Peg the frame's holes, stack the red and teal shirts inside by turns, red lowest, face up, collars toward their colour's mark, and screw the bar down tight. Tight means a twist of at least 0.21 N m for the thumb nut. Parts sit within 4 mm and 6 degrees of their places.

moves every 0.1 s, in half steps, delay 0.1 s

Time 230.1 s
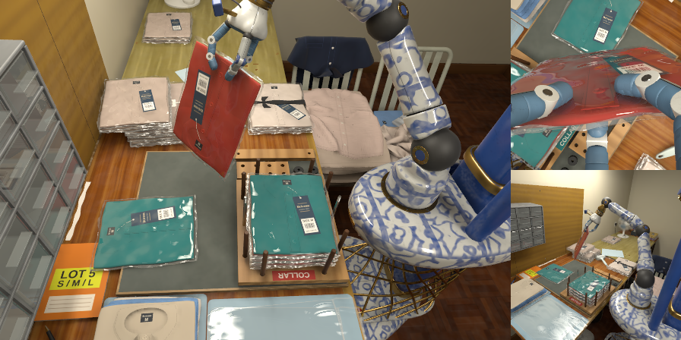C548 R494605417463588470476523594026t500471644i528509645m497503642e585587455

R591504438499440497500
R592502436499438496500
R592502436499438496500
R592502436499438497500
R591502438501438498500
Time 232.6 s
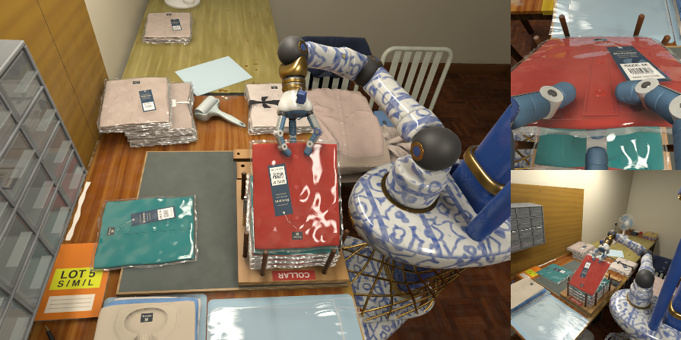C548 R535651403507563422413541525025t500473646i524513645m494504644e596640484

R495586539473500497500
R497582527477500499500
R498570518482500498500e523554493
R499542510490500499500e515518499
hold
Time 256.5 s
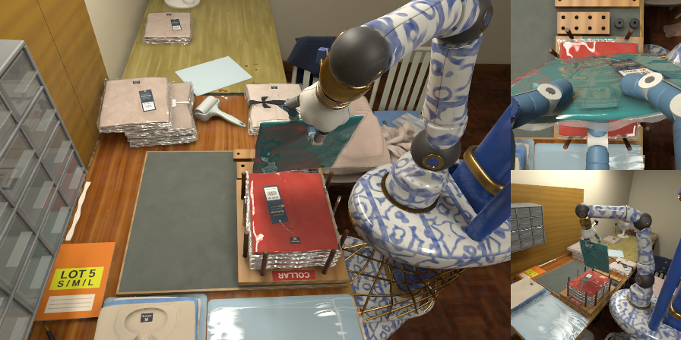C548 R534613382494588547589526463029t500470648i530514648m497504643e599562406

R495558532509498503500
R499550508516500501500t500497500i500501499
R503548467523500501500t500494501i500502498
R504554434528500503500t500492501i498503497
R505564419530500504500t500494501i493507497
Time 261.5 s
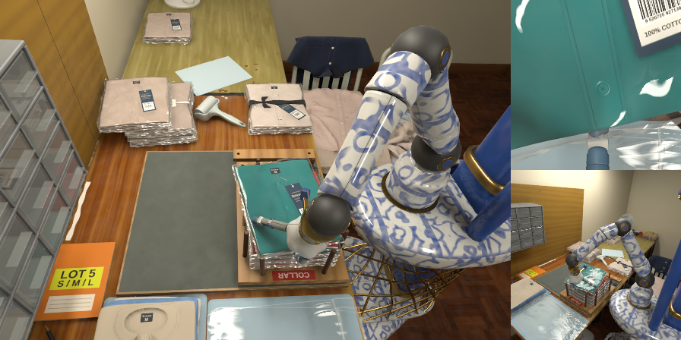C548 R535679352494595529588519456140t500388627i598555627m494506645e577573389

R504488482487498489500t500511508
R504468501483498488500t500511508
R504452512482498490500t500497497
R505446516484498492500t500497497
R502462511487500494500t500498498
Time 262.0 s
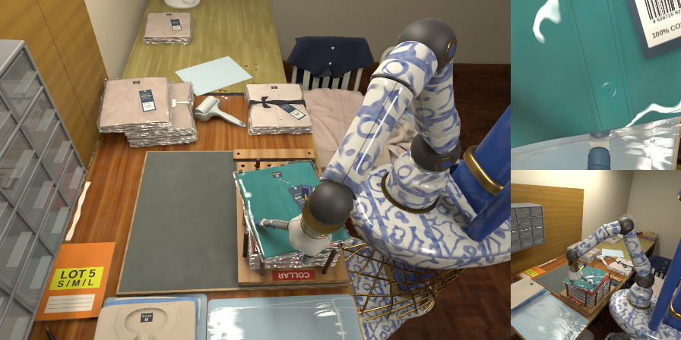C548 R536672349496598520589513455137t500394631i599555627m493508646e581570393

R501484504t500503500
Rt500500499
Rt500498498
R500500500
R498500499508496503500t500498499
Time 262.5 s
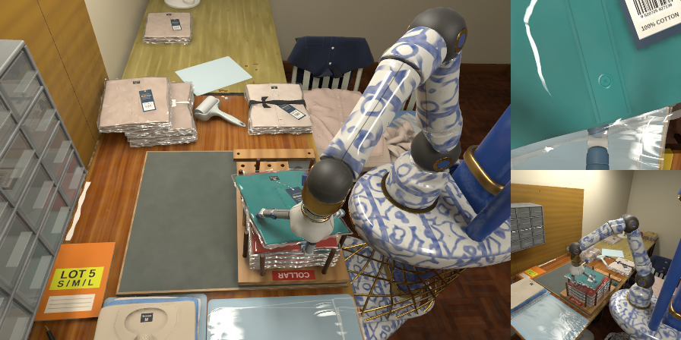C548 R536667350498599514589508455137t500391628i599555627m494505645e585568396

R498500499519492506500t500499500
R501498498524492510500
R501498498526492511500
R501500498526490511500
R501500498528490512500
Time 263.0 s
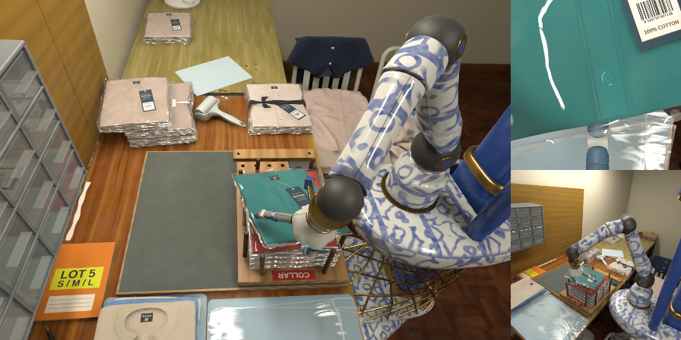C548 R536667351492595530591520462138t500389627i599555627m494505645e583570391

R503500499528492512500
R503500499527492514500
R501502498527492514500
R501502498527492514500
R501500498529494514500
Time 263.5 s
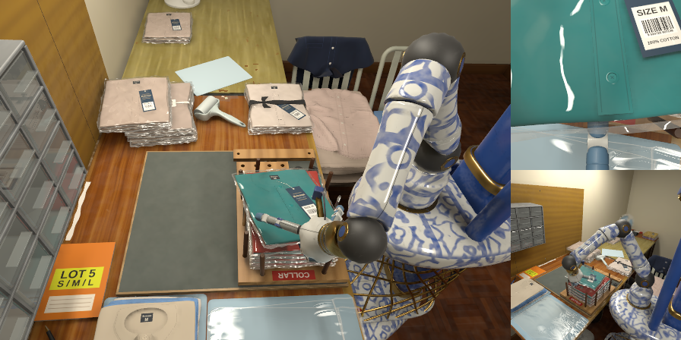C548 R536667351478583551590537477138t500389627i599555627m494505645e580573381

R503500497529498514500
R501502496528500512500
R501502498529502508500
R501502498529504508500
R501502498530504510500
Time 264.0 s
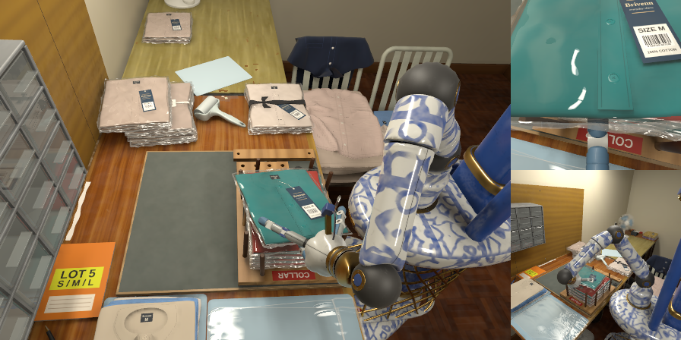C548 R536666351470564571586551491138t500389627i599555627m494505645e577581369

R501502498530504510500
R501502498531506509500
R501502498523504506500
hold
hold
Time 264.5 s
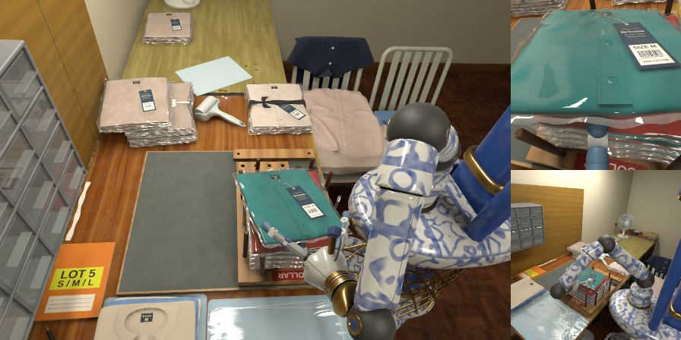C548 R536666350469540586581558502138t500389627i599555627m494505645e574591358

hold
Rt500507506i499502500
Rt500522516i488496510
Rt500523515i481491515
Rt500527515i481490515
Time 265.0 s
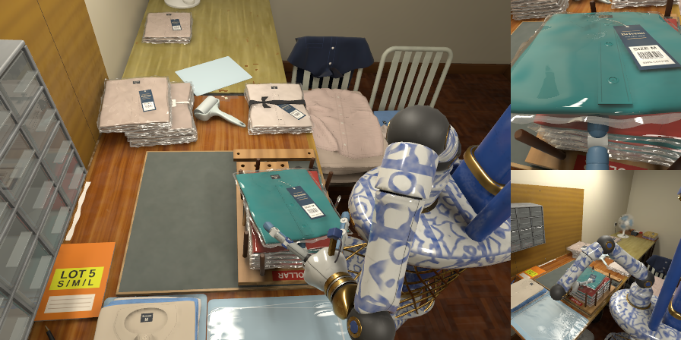C548 R536666350469539587581558502131t500397634i596555629m494505645e574591357

Rt500531511i480488512
Rt500528508i479488510
Rt500520504i479488509
Rt500515500i479488506
Rt500513499i481489504
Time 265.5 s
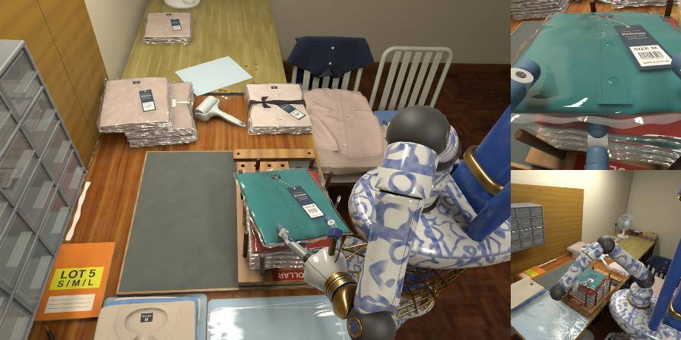C548 R536666350469540587581558502076t500442652i562536650m494505645e574591357

Rt500513497i486492501
Rt500513496i490494500
Rt500511496i492495499
Rt500507497i501500497
Ri494496498
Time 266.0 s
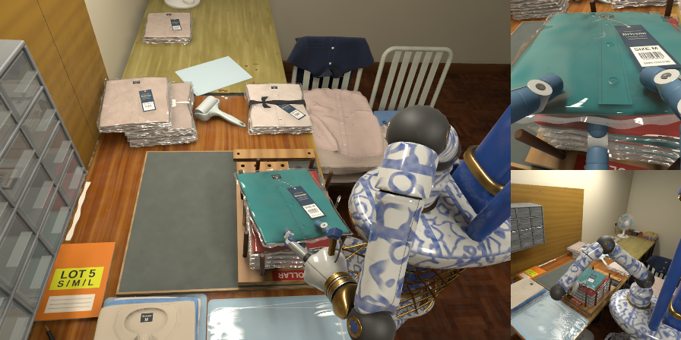C548 R536666350469540587581558502047t500462648i542524652m494506645e574591357

Rt500504498i493496497
Rt500505498i490495497
Ri492496497
Rt500503500
Rt500500501
